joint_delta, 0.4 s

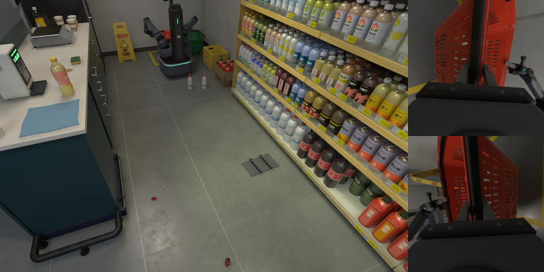R joints 48 53 39 88 13 35 -23, 589 -221 405, 42 72 -56, -9 -57 -81, 28. L joints 3 60 -7 69 54 57 -42, 634 71 404, 18 -81 -55, -9 -57 82, 32. Torso joints 32. Base. Camera -3335 1150 1664, 67 -34 -66, -44 -90 0

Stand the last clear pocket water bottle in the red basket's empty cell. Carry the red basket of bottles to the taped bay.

R506493507501506505500472 L498489499502501504505468 T502 B543456502
